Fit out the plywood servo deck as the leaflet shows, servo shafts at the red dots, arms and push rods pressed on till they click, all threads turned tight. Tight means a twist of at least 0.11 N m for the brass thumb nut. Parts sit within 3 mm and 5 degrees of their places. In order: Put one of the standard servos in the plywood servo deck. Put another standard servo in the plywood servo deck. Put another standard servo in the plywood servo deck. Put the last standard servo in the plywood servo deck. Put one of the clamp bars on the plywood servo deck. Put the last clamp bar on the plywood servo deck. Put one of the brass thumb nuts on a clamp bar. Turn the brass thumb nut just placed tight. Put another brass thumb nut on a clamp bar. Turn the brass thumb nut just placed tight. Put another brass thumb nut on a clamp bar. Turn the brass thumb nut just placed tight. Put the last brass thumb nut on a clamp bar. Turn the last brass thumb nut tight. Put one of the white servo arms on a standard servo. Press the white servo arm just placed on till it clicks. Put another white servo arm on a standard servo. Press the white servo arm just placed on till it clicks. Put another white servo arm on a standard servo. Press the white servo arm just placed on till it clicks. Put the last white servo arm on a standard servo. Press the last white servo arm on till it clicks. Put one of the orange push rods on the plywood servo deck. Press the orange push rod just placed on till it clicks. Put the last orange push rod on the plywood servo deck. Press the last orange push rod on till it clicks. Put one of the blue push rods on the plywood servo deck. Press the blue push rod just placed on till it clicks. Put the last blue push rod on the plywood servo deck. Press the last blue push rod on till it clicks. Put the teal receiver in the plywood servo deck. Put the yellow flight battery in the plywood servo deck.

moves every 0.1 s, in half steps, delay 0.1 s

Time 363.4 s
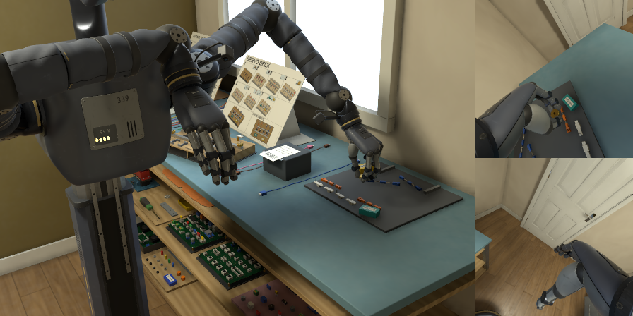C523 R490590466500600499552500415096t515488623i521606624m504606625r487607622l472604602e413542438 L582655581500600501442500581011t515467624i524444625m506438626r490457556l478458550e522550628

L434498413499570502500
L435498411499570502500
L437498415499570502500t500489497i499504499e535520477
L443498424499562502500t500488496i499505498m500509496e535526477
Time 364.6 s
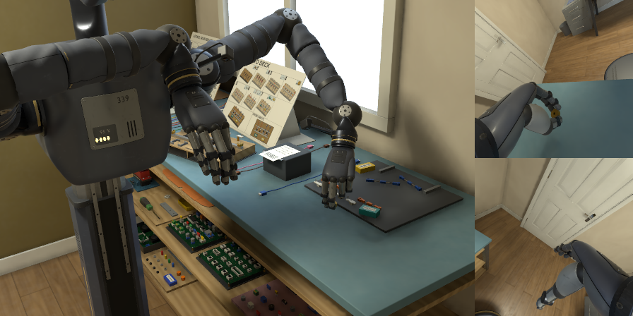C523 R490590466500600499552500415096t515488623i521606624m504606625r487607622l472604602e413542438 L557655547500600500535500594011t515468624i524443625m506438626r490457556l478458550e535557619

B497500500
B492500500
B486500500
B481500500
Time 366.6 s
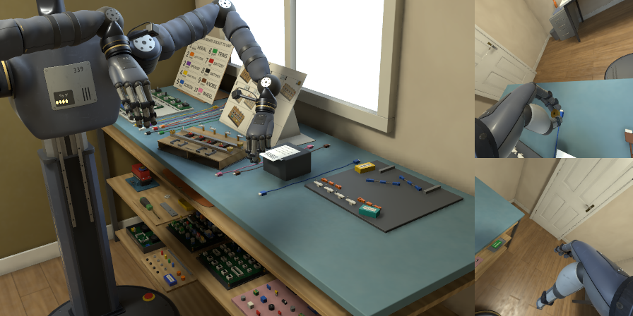C523 R443590544500600499552500415096t515488623i521606624m504606625r487607622l472604602e368542512 L509655625500600500534500594011t515468624i524443625m506438626r490457556l478458550e489557694

B425500501
B425500501
B425500501
B426500500
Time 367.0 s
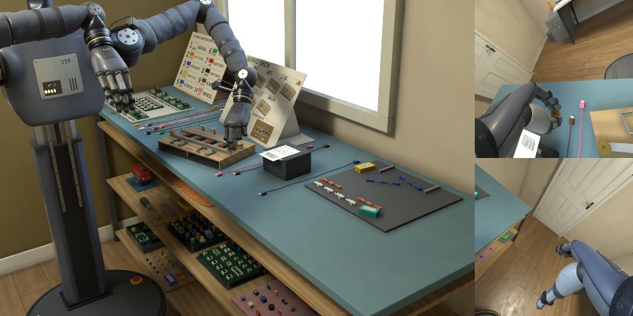C523 R427590572500600499552500415096t515488623i521606624m504606625r487607622l472604602e352542540 L493655653500600500534500594011t515468624i524443625m506438626r490457556l478458550e472557722

B427500500
B429500501
B431500501
Lt499491497i499502499m499508496 B434500501
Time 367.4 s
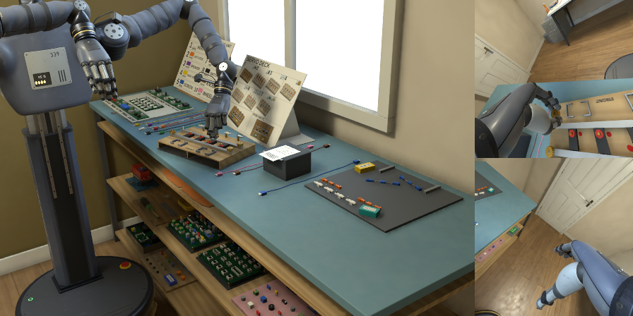C523 R410590599500600499553500415096t515488623i521606624m504606625r487607622l472604602e336542567 L476655680500600500534500594011t515468624i524443625m506438626r490457556l478458550e456557749

B437500500
B441500500
B444500500
B448500501
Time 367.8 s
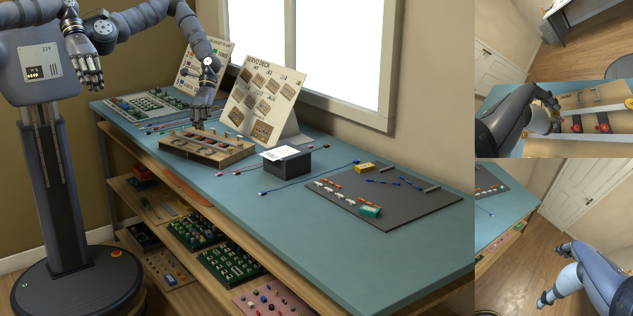C523 R397590622500600499553500415096t515488623i521606624m504606625r487607622l472604602e321542590 L462655703500600500534500594012t515468624i524443625m506439625r490457556l478458550e442557772

B452500501
Lt499489497i500502500 B457500500
B461500500
B466500500
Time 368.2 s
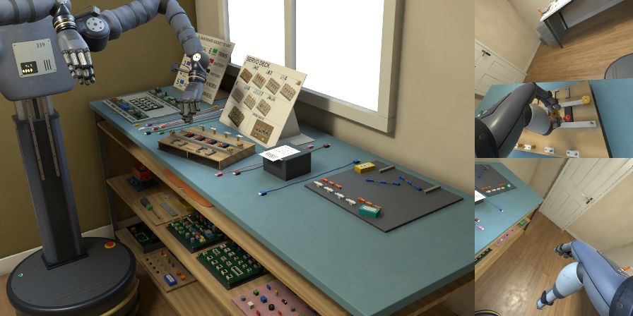C523 R386590639500600499553499415096t515488623i521606624m504606625r487607622l472604602e311542608 L452655720500600500534500594011t515468624i524443625m506439625r490457556l478458550e430557790

Lt499489497 B471500500
B477500500
Lt499488497i499503499 B483500500
Lm500509497 B488500500
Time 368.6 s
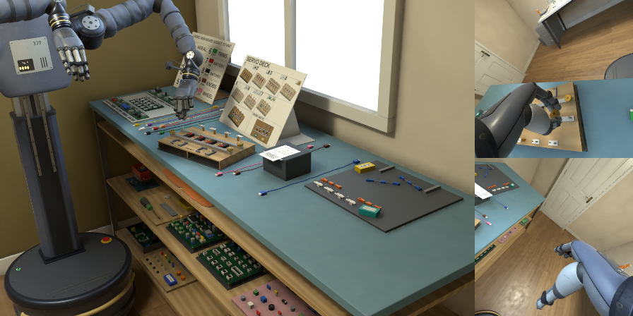C523 R380590649500600499553499415096t515488623i521606624m504606625r487607622l472604602e304542619 L446655730500600500534500594011t515468624i524443626m506438625r490457556l478458550e424557801

Lt500488496m500509496 B494500500
hold
Lt500487496m500510496
hold
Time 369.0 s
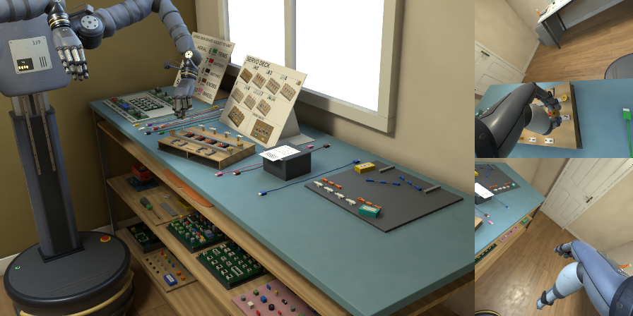C523 R379590651500600499553500415096t515488623i521606624m504606625r487607622l472604602e302542622 L445655732500600500534500594011t514467624i524444626m506438625r490457556l478458550e422557804

Li499504499
hold
hold
hold
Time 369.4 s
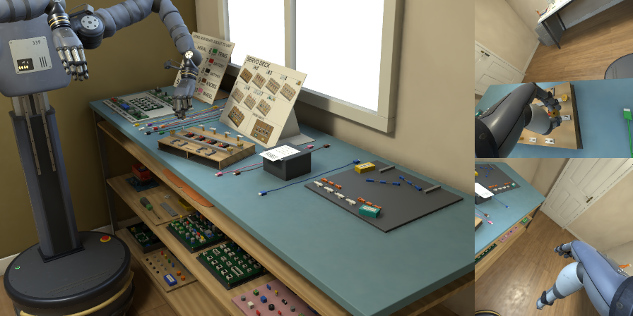C523 R379590651500600499553500415096t515488623i521606624m504606625r487607622l472604602e302542622 L445655732500600500534500594011t514467624i524444626m506438625r490457556l478458550e422557804

hold
L500502500
L499506502
L501514503
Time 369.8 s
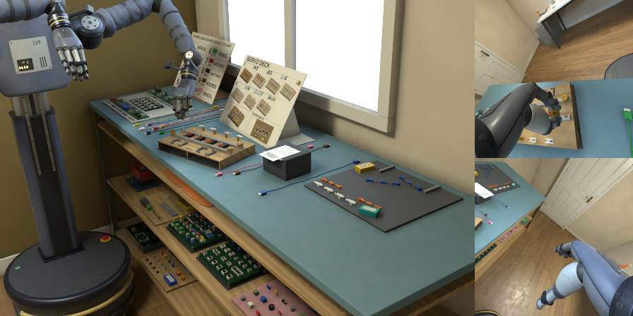C523 R379590650500600499553500415096t515488623i521606624m504606625r487607622l472604602e302542622 L445655732500600500534500594011t514467624i524444626m506438625r490457556l478458550e422557804

L501518503
L499520502
L497520501
L500516500
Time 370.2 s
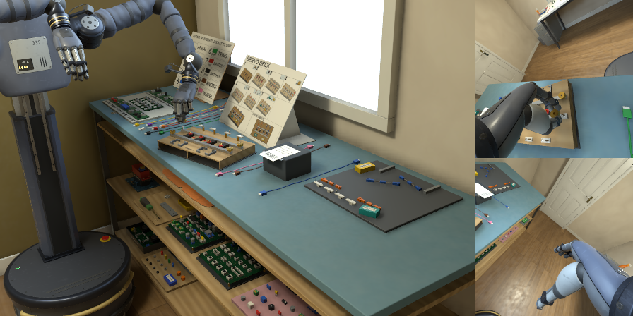C523 R379590651500600499553500415096t515488623i521606624m504606625r487607622l472604602e302542622 L445659732499600500534500594011t514467624i524444626m506438625r490457556l478458550e423559803

L500510500
L500504500498500499500
hold
hold
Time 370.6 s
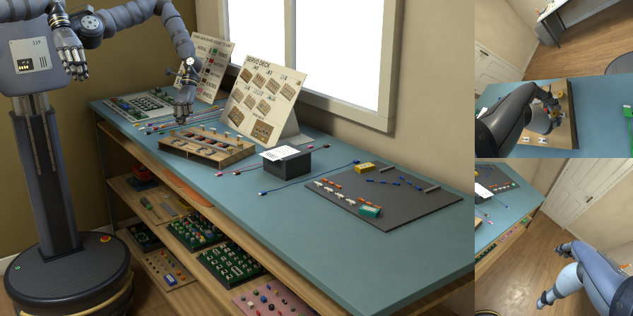C523 R379590651500600499553500415096t515488623i521606624m504606625r487607622l472604602e302542622 L445661732500600500534500594011t514467624i524444626m506438625r490457556l478458550e424560802

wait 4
L499500502
L498500503
hold
hold
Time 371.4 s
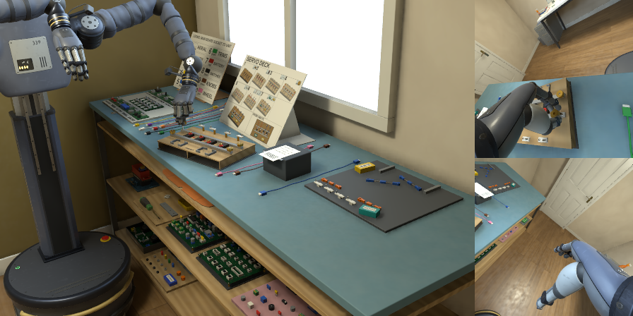C523 R379590651500600499553500415096t515488623i521606624m504606625r487607622l472604602e302542622 L445661733500600500534500594011t514467624i524444626m506438625r490457556l478458550e424560803

hold
L498500499
L496504500
L494508499503500499500
L494510499
L496514500
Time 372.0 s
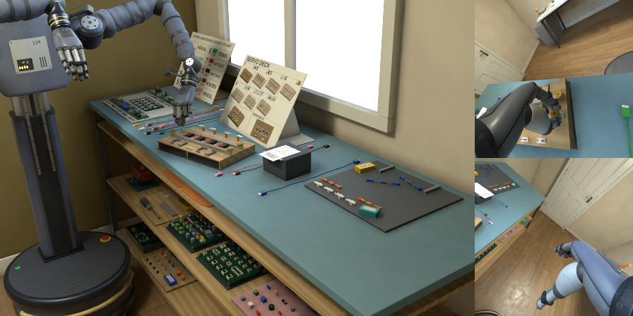C523 R379590651500600499553500415096t515488623i521606624m504606625r487607622l472604602e302542622 L444662733500600500534500594011t514467624i524444626m506438625r490457556l478458550e424560802

L497516501
L500514500t501487496m500511495
L502510501
hold
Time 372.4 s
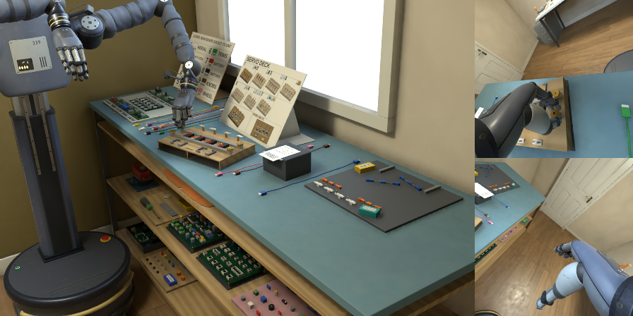C523 R379590651500600499553500415096t515488623i521606624m504606625r487607622l472604602e302542622 L443665732500600501534499594011t515467624i524444626m506438625r490457556l478458550e425561801

hold
hold
L500502500
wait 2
L504502498500514500500t501483495i499505498m500512495
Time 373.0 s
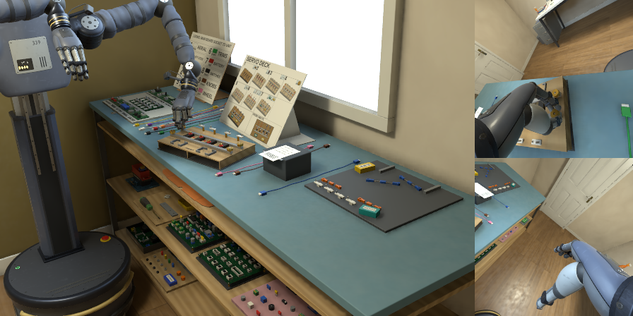C523 R379590651500600499553500415096t515488623i521606624m504606625r487607622l472604602e302542622 L443666732500600501534499594011t515467624i524444626m506439625r490457556l478458550e426562801

L508502495500534500500t501483494
L508502495500566500500t500482494
L507502497500594500500i498505498
L507502497500606500500t497482494m499510495
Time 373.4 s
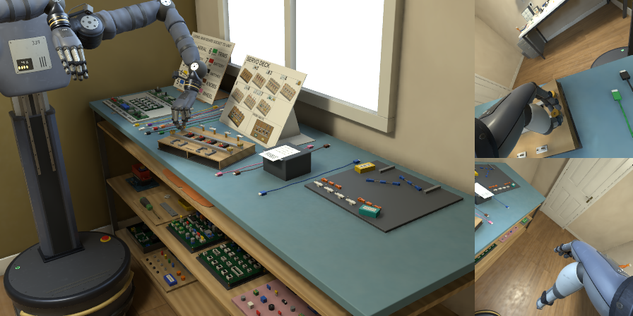C523 R379590651500600499553500415096t515488623i521606624m504606625r487607622l472604602e302542622 L444666732500600500564499577010t518467624i524444625m507440625r490457556l478458550e428565799

L505502496500610500500
L503502495500612500500
L503502495500612500500
L501500494500610500500
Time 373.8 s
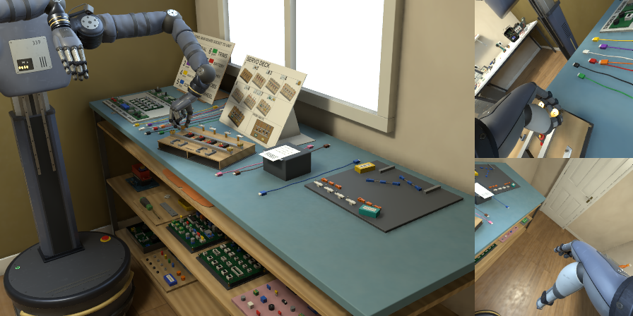C523 R379590651500600499553500415096t515488623i521606624m504606625r487607622l472604602e302542622 L444666733500600500600500507010t518467624i524443625m506440624r490457556l478458550e435576789

L501500494500610500500t496483494
L500502493500612500500e517528457
L499500495500612500500
L497500493503612499500
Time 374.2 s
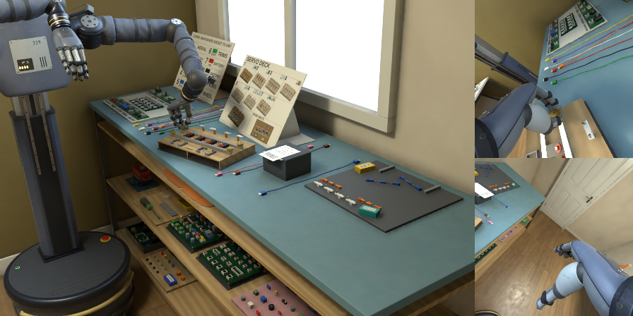C523 R379590651500600499553500415096t515488623i521606624m504606625r487607622l472604602e302542622 L445666732500600499574499432010t517467624i524443626m506439624r490457556l478458550e439584780

L496502495503612499500t495483494
L496500495500612500500
L495500497500610500500
L496500500502610501500
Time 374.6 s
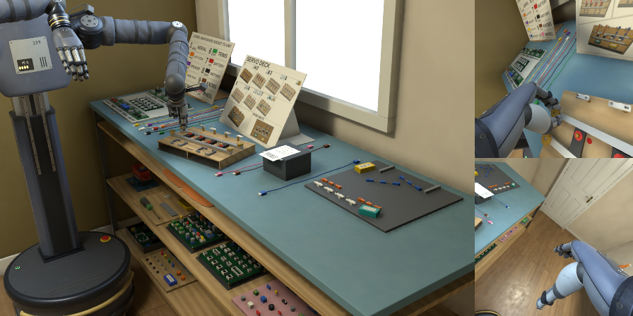C523 R379590650500600499553500415096t515488623i521606624m504606625r487607622l472604602e302542622 L445666732501600499501499400010t516467624i524443625m506439625r490457556l478458550e440586777

L496500500502612501500
L495500501500612500500
L496500502500610500500
L495500504500610500500
